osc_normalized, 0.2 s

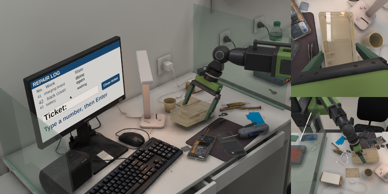R 429 -576 45, 41 -15 -90, 15 -96 23, 106. Camera 1571 524 1010, -54 -68 -49, -76 65 -5

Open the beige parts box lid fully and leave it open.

[0.000, 0.000, -0.042, -0.005, 0.003, 0.001, -0.64]
